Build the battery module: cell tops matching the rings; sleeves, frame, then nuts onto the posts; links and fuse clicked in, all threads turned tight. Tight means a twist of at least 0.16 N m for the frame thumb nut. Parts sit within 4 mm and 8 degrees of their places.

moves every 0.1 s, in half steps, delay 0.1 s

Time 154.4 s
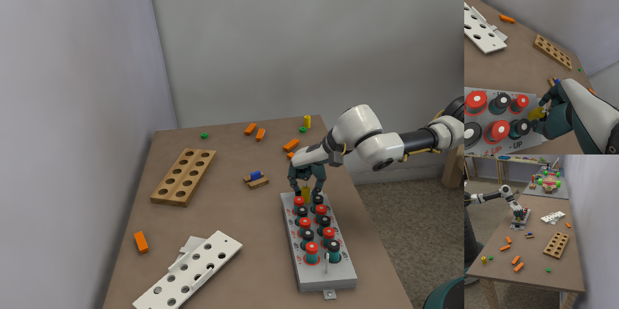C533 R530646431497600501412497547017t515525624i515570626m507543572r490540564l478539557e628615445

R506460525500510500500r500500502l501500502
R511468553500520500500
R516482583500530500500
R519492605500538500500
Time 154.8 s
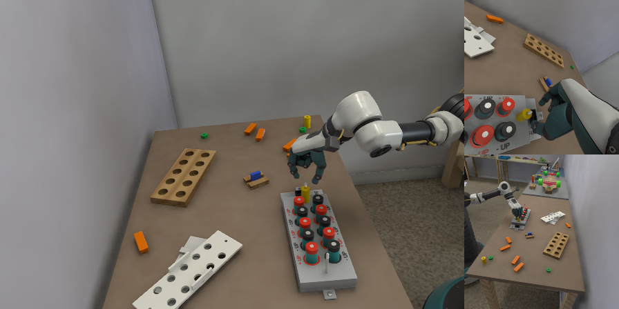C533 R531640438497600501417497555019t515523624i515571626m507543574r490540566l479539559e627614447

R521498613497540499500
R521500611497542499500
R523502610500542500500
R523502610500542500500
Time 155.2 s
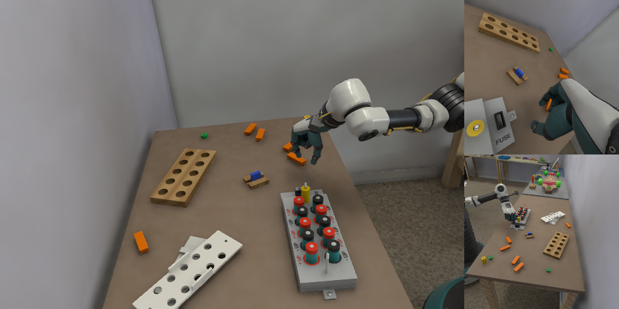C533 R535640460498600500435499576020t515523624i515571626m507543574r490540566l479539559e627615462

R521502613500542500500
R519500612499540498500
R521502613499542498500
R521502613499542498500
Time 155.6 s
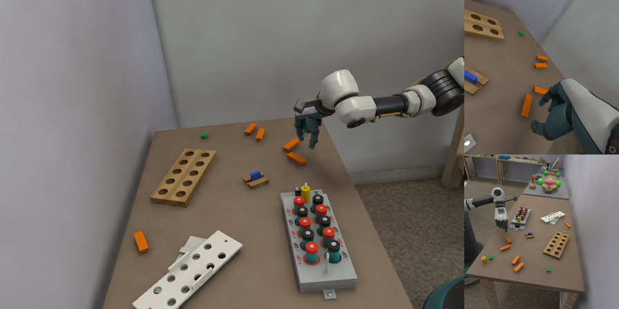C533 R538641482499600500459499591020t515523624i515571626m507543574r490540566l479539559e627612478

R521502613500542500500
R521500611500542500500
R521500611500542500500
R521502611499542498500
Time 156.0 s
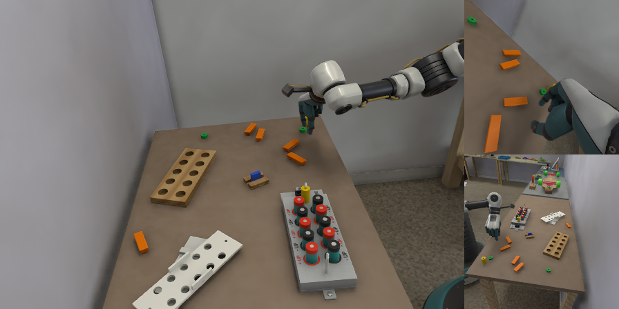C533 R542642505499600500486500599020t515523624i515571626m507543574r490540566l479539559e627605492

R521502613501540497500
R522504608502540499500
R521506605500538500500
R517512587500534500500
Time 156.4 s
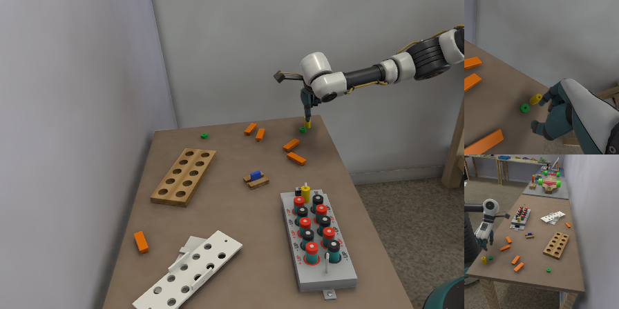C533 R546644527500600500514500599020t515523624i515571626m507543574r490540566l479539559e625597502

R513514561500524500500
R509512529
R505504509502504499500
hold
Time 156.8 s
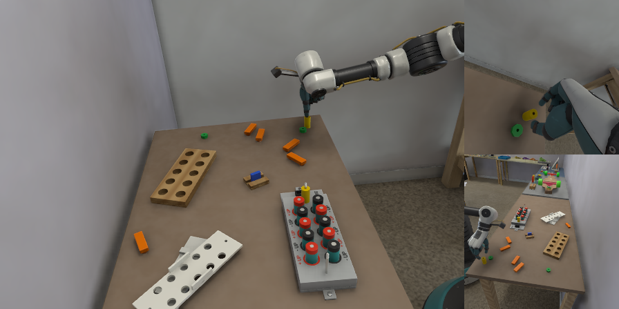C533 R548647538500600499528501596020t515523624i515571626m507543574r490540566l479539559e623594502

hold
hold
R504504499
R502512499
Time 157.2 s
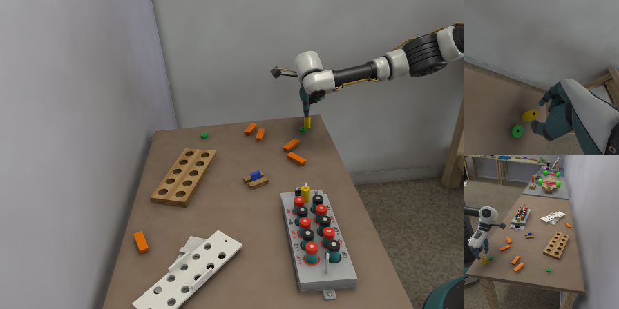C533 R548647538500600500528500596020t515523624i515571626m507543574r490540566l479539559e622594501

R501524497500498500500
R501530497
R503526497
R504518499
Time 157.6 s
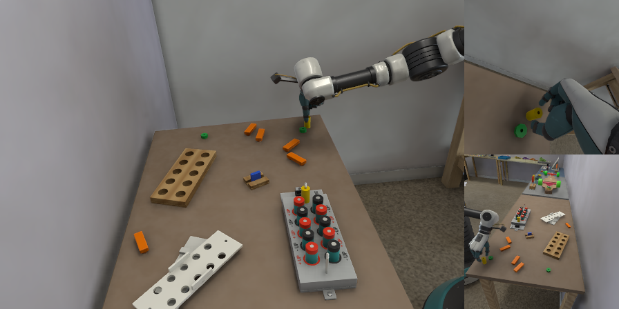C533 R548653538500600500528500596020t515523624i515571626m507543574r490540566l479539559e622596498

R504508499
hold
hold
Rt500506500i500493500
hold
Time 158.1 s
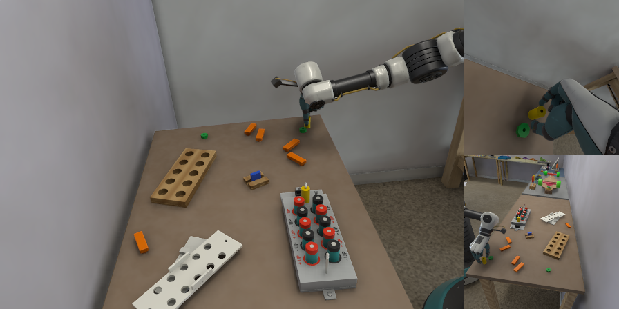C533 R548655538500600500528500596020t515523624i515571626m507543574r490540566l479539559e621597497

R502496499i500493500
Rt500505500i500493500
Rt500504500i500493500
Rt500502500
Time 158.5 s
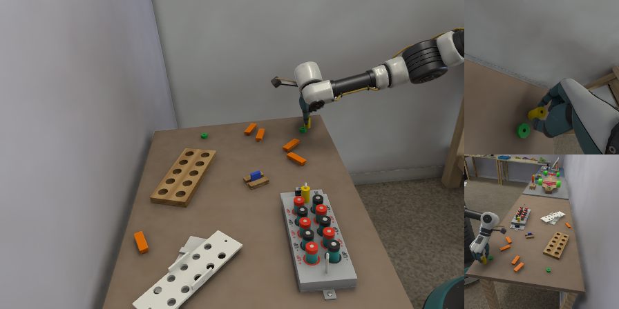C533 R548655538500600500528500596010t515529625i515563626m507543574r490540566l479539559e621597496

Rt500505498i501493497r500501499
Rt501511497i502489496m500500497r500500497l500500498
Rt501516495i502486494
Rm500500497r500500497l501500497
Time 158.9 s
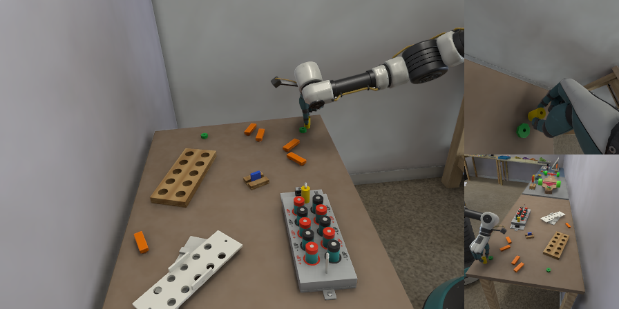C533 R548655538500600500528500596008t515529624i516560626m507543573r490540565l479539559e621597496

Rt501516495i502486495m500500497r500500497
Rt501515496m500500497r500500497l501501497
Rm500500497r500500497
hold
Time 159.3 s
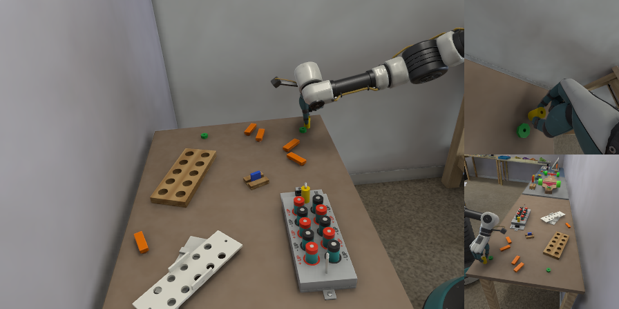C533 R548655538500600500528500596007t515530624i516560625m507544569r491540562l480539556e621597496

R503488497m500500497r500500497l500500498
R504474494
R500458475500494500500
R499446444500484500500m500500497r499501498l500501498
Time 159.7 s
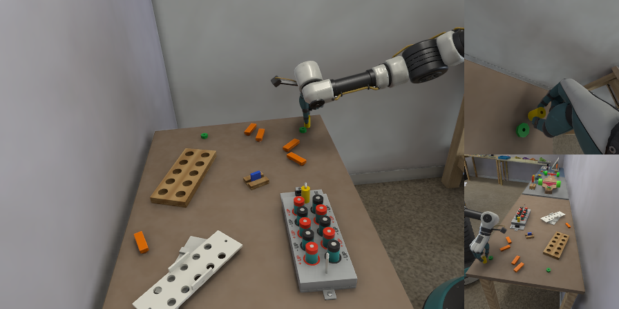C533 R548653537500600500528500596007t515530624i516560625m507544566r491540559l479540553e622596498

R495448413500476500500
R493458393500470500500
R491472381498466501500m500501499r500502499l500501499
R491480379498466501500
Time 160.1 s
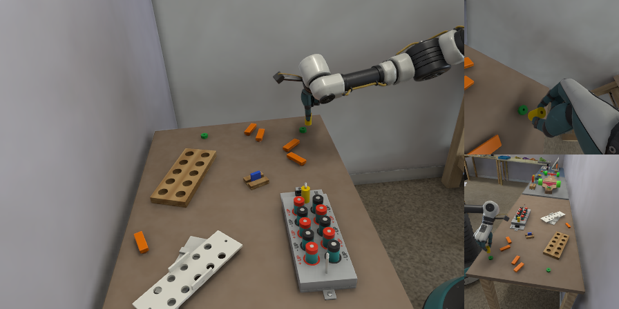C533 R546644523500600500514500599007t515530624i516560625m507544563r490541557l479541551e625598500

R491482379500466500500
R489482380500466500500
R491484379500466500500
R491484379500466500500
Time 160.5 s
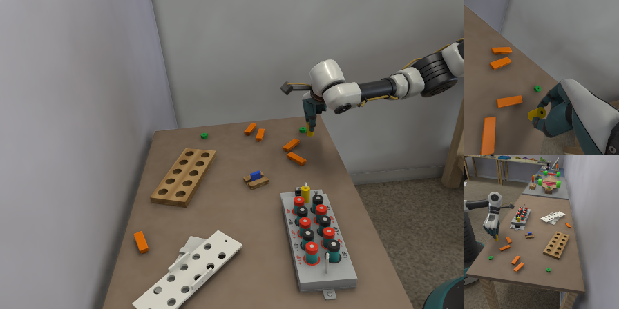C533 R544641500500600500490500600007t515530624i516560625m507545563r490542556l478542551e626606490

R491484381500466500500
R489482382500466500500
R489482382498466501500
R491482381498466501500
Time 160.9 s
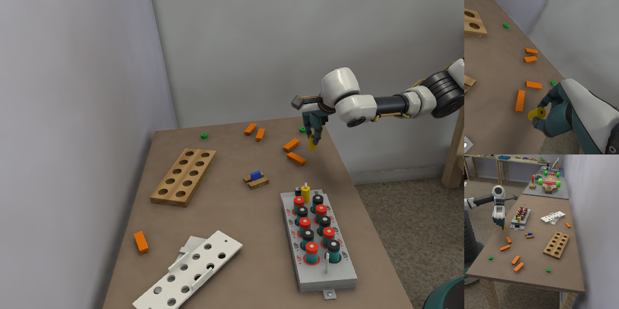C533 R542638476500600500468500595007t515530624i516560625m507545563r490542556l478542551e625612473

R491484381500466500500
R491484381500466500500
R491484381500466500500
R491484381500466500500
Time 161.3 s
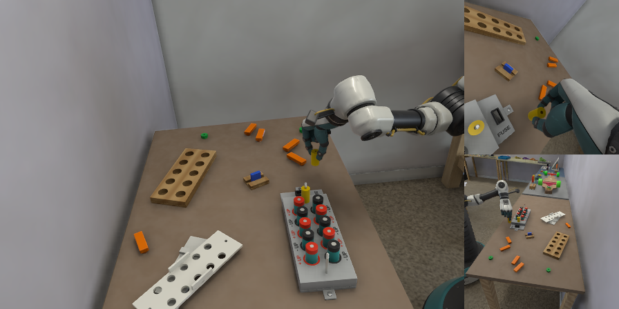C533 R539636453500600500447500585007t515530624i516560625m507545563r490542556l478542551e625614454

R491482381498466501500
R491482381498464501500
R491482381499466503500
R491482381501466502500
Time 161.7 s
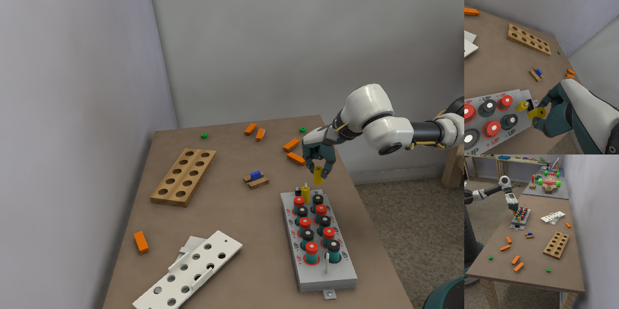C533 R537633429500600500428500570007t515530624i516560625m507545563r490542556l478542551e626612437

R491482381500466500500
R491482381500466500500
R491484381498466501500
R493484380498466501500
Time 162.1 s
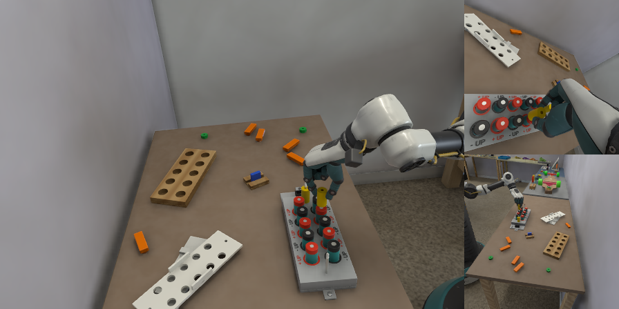C533 R534630406500600501414500551007t515530624i516560625m507545563r490542556l478542551e626606423

R493486385498466501500
R492490389499468503500
R494500409499474503500
R498510442500484500500
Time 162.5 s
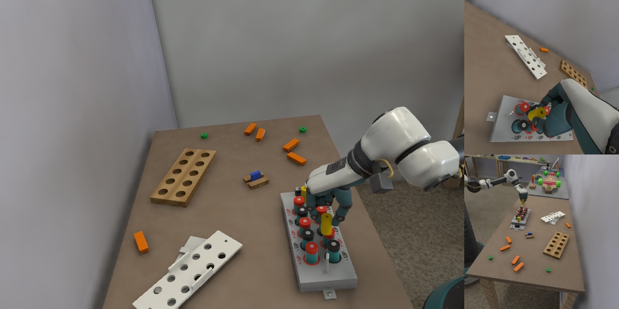C533 R532628383500600500405500530007t515530624i516560625m507545563r490542556l478542551e625597412

R500514475500492500500
R502506493
hold
R502496499498500501500
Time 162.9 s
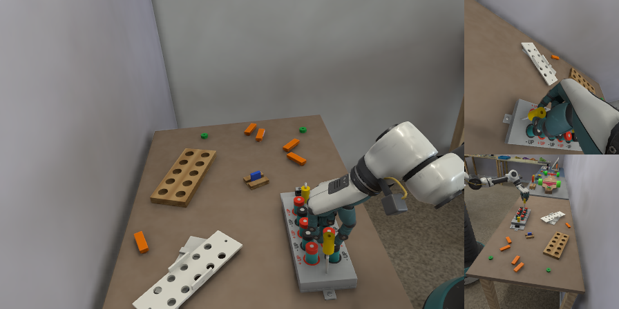C533 R531631375500600501403500523007t515530624i516560625m507545563r490542556l478542551e625594409

hold
hold
R503498501
R503502501502500499500
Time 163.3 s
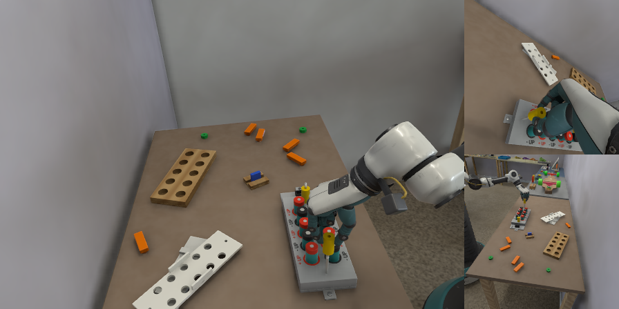C533 R531631375500600500403500523007t515530624i516560625m507545563r490542556l478542551e625594409

R503504501
R502506499
R502506499
R502506499
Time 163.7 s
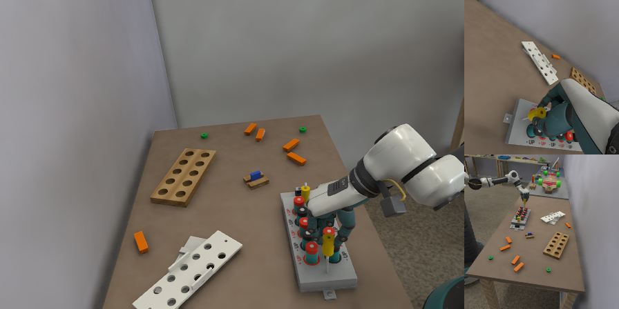C533 R531632375500600501403500523007t515530624i516560625m507545563r490542556l478542551e625594409

R502502499
hold
hold
hold
R504510499
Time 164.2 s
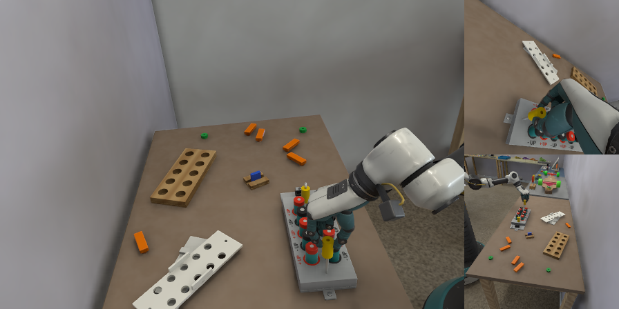C533 R531633375500600501403500523007t515530624i516560625m507545563r490542556l478542551e625594409

R504526501
R504544501
R503550501
R502548499
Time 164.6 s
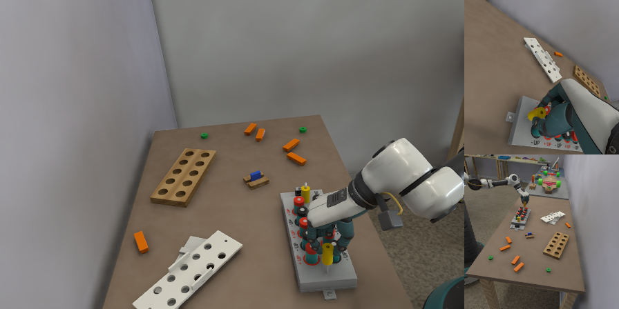C533 R531640375501600501403500523007t515530624i516560625m507545563r490542556l478542551e625594410

R502538499
R504520499
hold
hold
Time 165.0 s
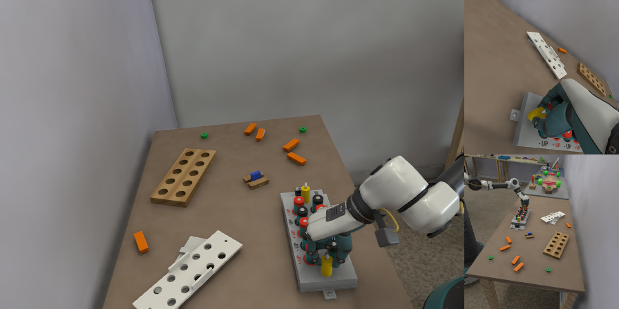C533 R531647375501600501403500523007t515530624i516560625m507545563r490542556l478542551e624595410

hold
Rt500508498i501493498
Rt500501500i500499500
Rt500498500i500502500
R502494499t500496500i500504500
Rt500493500i500508500m500500502r500499502l500499501
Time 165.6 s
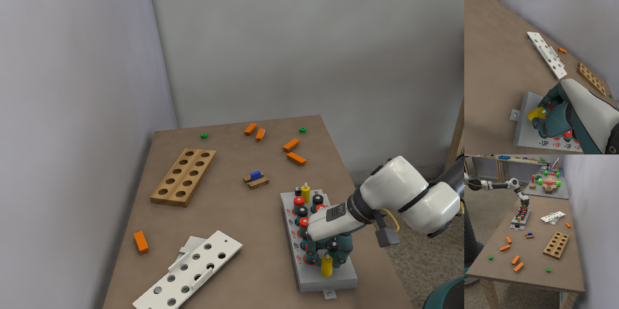C533 R531647375500600501403500523010t515528624i515562626m507545563r490542556l478542551e625595410

Ri500508500m500497504r500497503l500498505
Rt500498500i500504500m499499507r500499506l500499504
Rt500501500m499500506r500499504l501498504
Rm500500506r500500503l501499504
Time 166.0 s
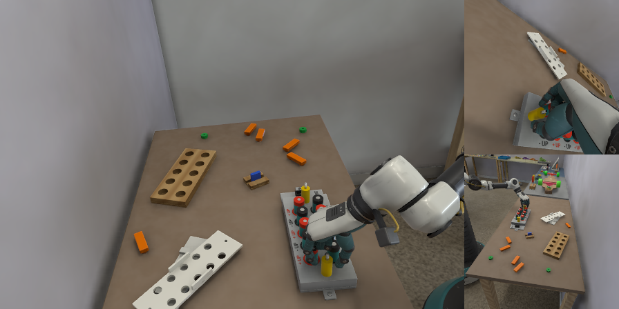C533 R531647375501600501403500523018t515523624i515570626m506543568r490540561l478540555e625595410

Rm500500502r500500502l501499504
R503490501m500500502r500500502
R503480501m500500502r500500502
R504466499r500500502l500500501
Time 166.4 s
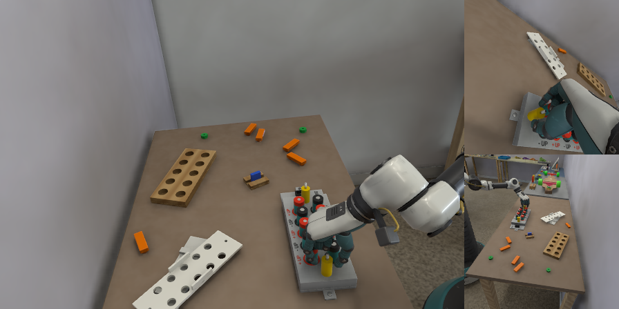C533 R531646375500600501403500523017t515524624i515569626m506543572r490540564l479539559e625595410

R504450499m500500502r500500502
R504444499m500501501
R502454499
R504472499
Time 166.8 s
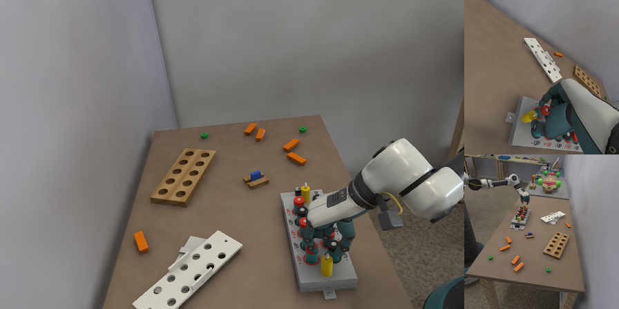C533 R531637375500600501403500523017t515524624i515569626m506543574r490540566l479539560e625595410

hold
hold
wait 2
Rt500496501i500505501m499500504
Rt500485502i502517502m499504521
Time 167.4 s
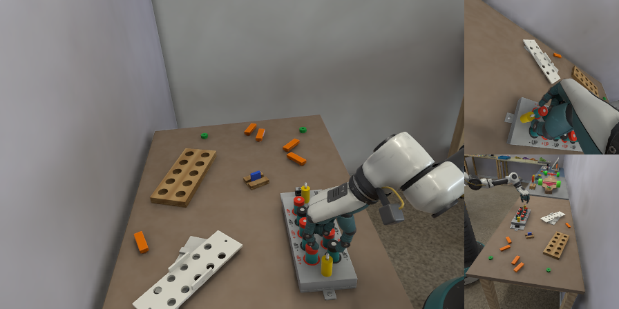C533 R531635375500600501403500523017t515524624i515569626m507544574r490540566l479539560e625594410

Rt500473500i505528500m498526543
Rt500469498i507529498m499551546
Rt500477497i506521497m500551529
Rm502539509
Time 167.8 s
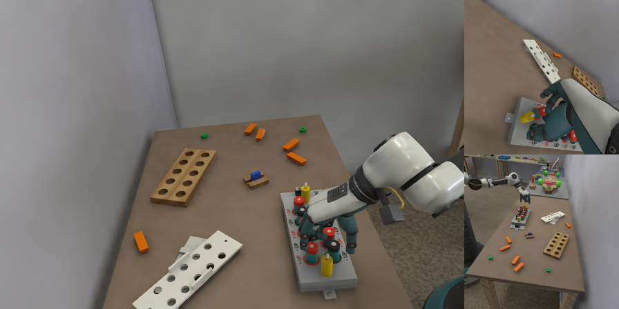C533 R531635375500600501403500523065t515500626i520596627m504565617r490540566l479539560e625594410

Ri502503499m502520500
hold
R503494501t500504501i500495501m501498499
R502490506500502500500m500496500
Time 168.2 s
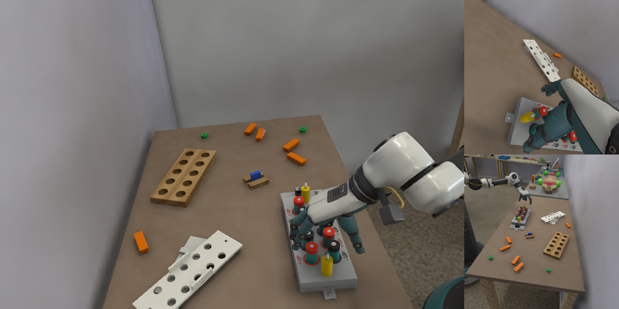C533 R531635375500600501403500523096t515488623i524606624m506606626r490540566l479539560e625594410

R501482510500504500500t500504501i500496501m500495500
R502470518498508501500
R500462525498510501500m500499500
R501464523500508500500
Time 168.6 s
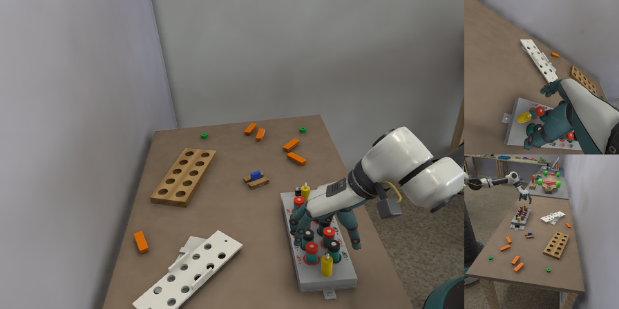C533 R531633377501600500403500525093t515493624i524601625m506601625r490540566l479539560e625594410

R501474516500506500500
R502484508
hold
hold
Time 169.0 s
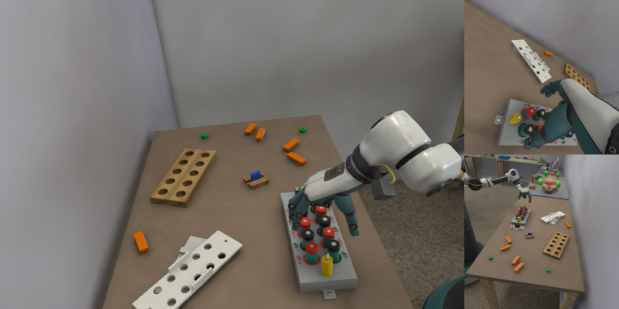C533 R531628381500600499405501530093t515493624i524601626m506601625r490540566l479539560e624595411

hold
B501501499
B505502497
B511504494
B517506491
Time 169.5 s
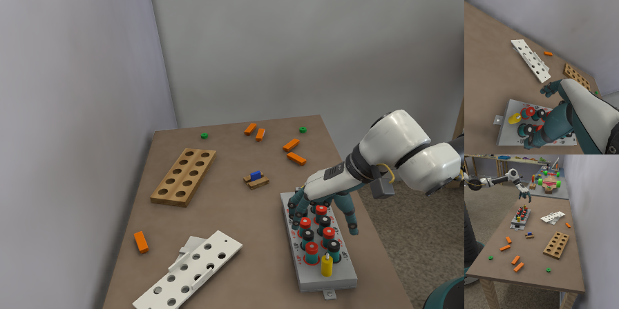C533 R530628381500600499405501530093t515493624i524601626m506601625r490540566l479539560e623595411

B522509487
B528511484
B533513481
B537514479
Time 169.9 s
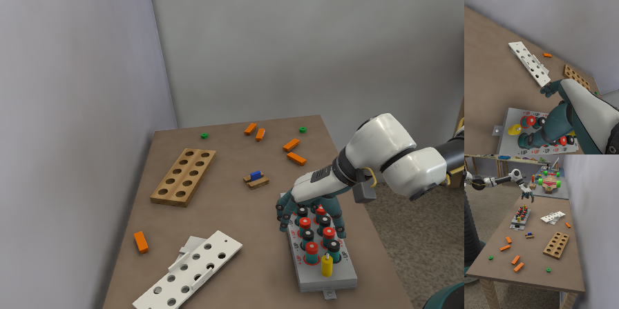C533 R523628379500600499406501534093t515493624i524601626m506601625r490540566l479539560e617595406

B540516477
B543517475
B546517474
B548518473
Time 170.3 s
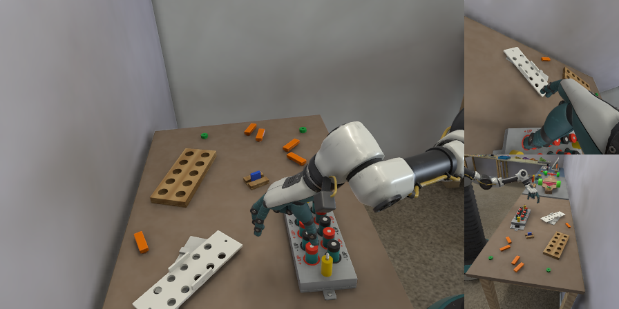C533 R510628377500600499408501540093t515493624i524601626m506601625r490540566l479539560e606595397

B549519472
B550519471
B550519471
B549518472
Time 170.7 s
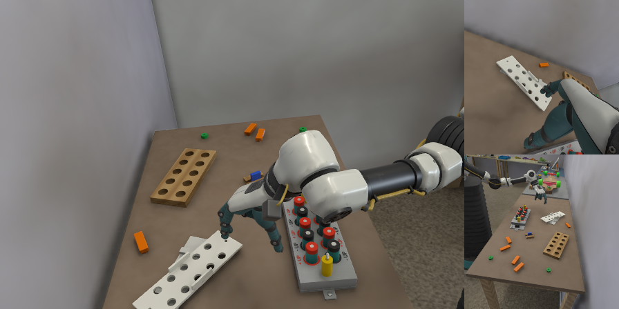C533 R493628376500600499412501547093t515493624i524601626m506601625r490540566l479539560e591595388

B547518473
B546517474
B542516476
B538514478
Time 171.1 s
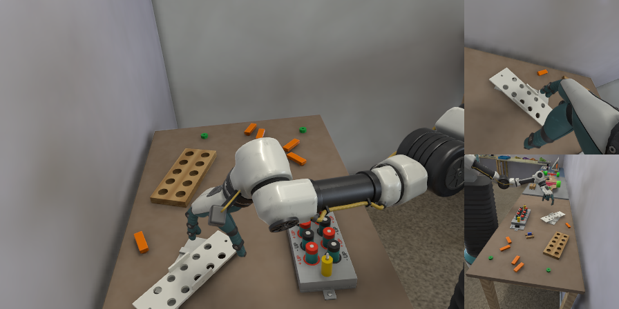C533 R477628375500600499416501554093t515493624i524601626m506601625r490540566l479539560e575595380

B534513480
B530512483
B525510486
B519508489
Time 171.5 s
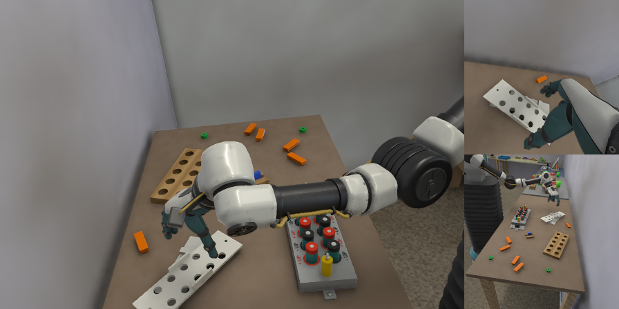C533 R465628377500600499419501559093t515493624i524601626m506601625r490540566l479539560e564595375

B514505492
B508503495
hold
hold
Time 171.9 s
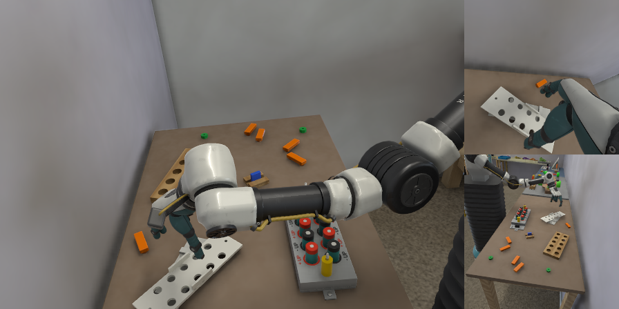C533 R460628377500600499421501561093t515493624i524601626m506601625r490540566l479539560e558595373

hold
hold
hold
hold
